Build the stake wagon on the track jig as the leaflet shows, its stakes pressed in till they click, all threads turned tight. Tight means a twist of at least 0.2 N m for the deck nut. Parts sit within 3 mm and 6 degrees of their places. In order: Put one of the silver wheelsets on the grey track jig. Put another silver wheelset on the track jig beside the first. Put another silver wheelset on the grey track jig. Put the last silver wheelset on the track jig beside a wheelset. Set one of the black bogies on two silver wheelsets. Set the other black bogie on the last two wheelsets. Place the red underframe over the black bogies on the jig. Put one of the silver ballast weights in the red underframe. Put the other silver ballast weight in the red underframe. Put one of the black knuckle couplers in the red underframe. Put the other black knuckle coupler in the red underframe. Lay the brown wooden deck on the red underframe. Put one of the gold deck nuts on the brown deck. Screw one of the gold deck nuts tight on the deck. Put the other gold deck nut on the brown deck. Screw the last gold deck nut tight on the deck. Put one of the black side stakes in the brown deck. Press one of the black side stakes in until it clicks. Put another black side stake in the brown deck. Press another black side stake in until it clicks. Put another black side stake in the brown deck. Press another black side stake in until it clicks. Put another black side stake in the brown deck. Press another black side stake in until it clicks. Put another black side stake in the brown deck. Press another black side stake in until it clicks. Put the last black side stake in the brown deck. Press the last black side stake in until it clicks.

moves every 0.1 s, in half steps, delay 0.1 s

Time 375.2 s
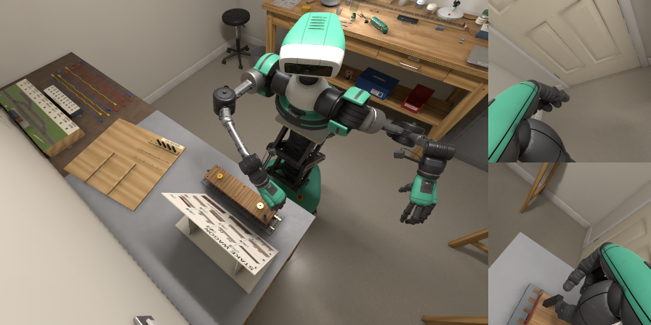C556 R523710343501600500577499436006t515532624i516562626m506544573r490540566l478539559e472663434 L634699333500600500525500597096t515512623i521394624m504394625r487393622l472396602e670702417

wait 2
Rt500505500i501495500
hold
Ri501494500
Rt500504500i500495500
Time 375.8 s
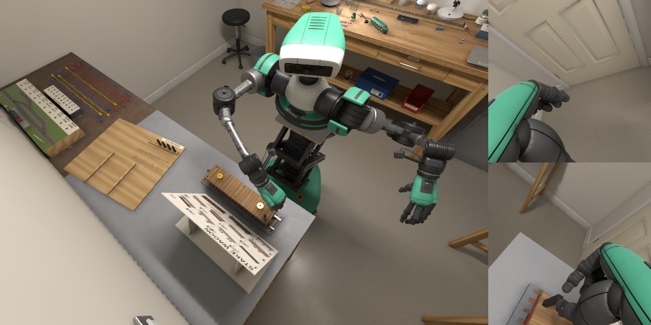C556 R523710342501600499577499437000t515535624i516558626m506543574r490540566l478539559e472663434 L634699333500600500525500597096t515512623i521394624m504394625r487393622l472396602e670702417

Rt500504500i500495500
Rt500504500i500495499
Rt499504500
R500502500502500501500t500503499i501495499
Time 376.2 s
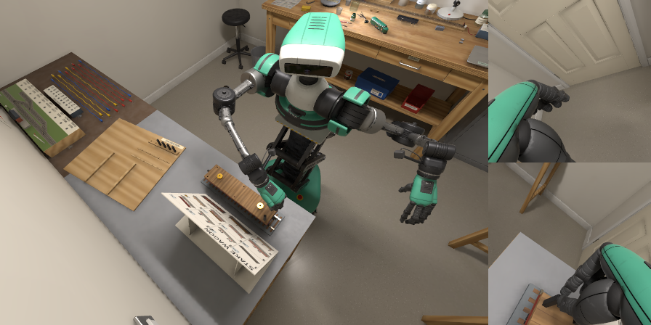C556 R523710342501600499577499437000t515539624i516553626m506543574r490540566l478539559e472663434 L634699333500600500525500597096t515512623i521394624m504394625r487393622l472396602e670702417

R500506500t500504498i501494498m500500498r500500498l501501499
R500510500t500504498m500500497r500500497l501501498
R499514502m500500497r500500497l501500497
R499518502t501506498i501494498m500500497r500500497l500500498
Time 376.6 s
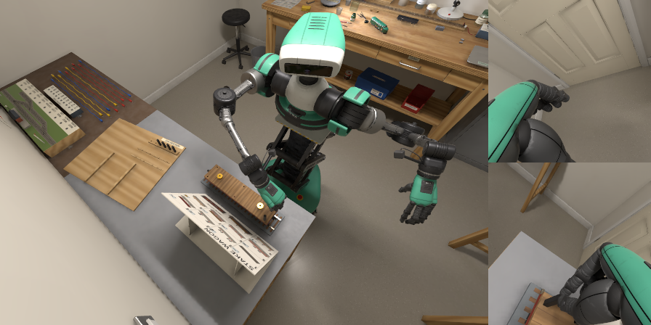C556 R523710342501600500577500437000t515540624i517551625m506543573r490540565l479539558e472663434 L634699333500600500525500597096t515512623i521394624m504394625r487393622l472396602e670702417

R499522502t501511497i502489496m500500497r500500497l500500498
Rt501512496i502488495m500500497r500500497l500500498
R498514499m500500497r500500497l501501498
R498506499m500500497r500501497l501501498
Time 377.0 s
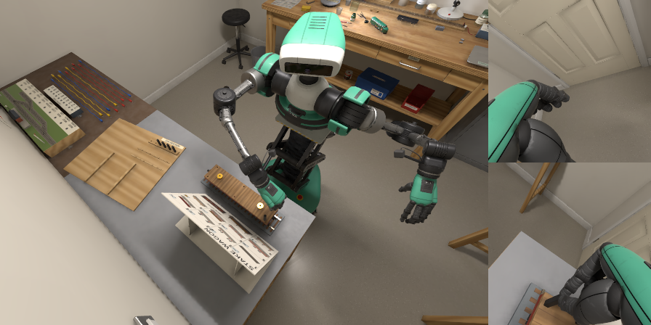C556 R523711343501600499577499436000t515540624i517550625m506543569r490540561l479540555e472664434 L634698334500600499525501597096t515512623i521394624m504394625r487393622l472396602e670702417

R498498499i502488496m500500497l500501498
R497492500m500500497r500501498l500501498
R497490500m500501498r500501498
Rl500501499
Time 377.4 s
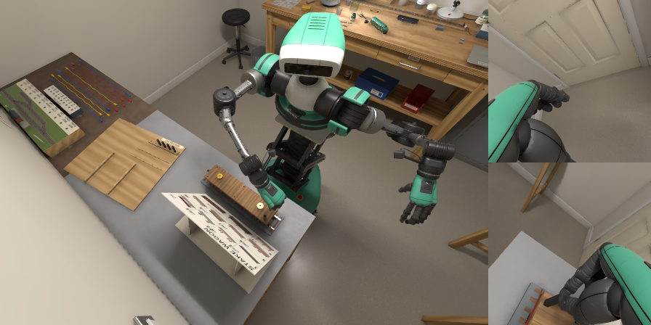C556 R523711342501600500577500437000t515541624i517550625m506543565r490541558l479541552e472664434 L634699333500600500525500597096t515512623i521394624m504394625r487393622l472396602e670702417

R500496500m500501499r500501499
Rm500501499r499501499
Rr499501499
R499498502i502489496
R494486505500502500500t501506498i501495498m500499502r500500502l501499501
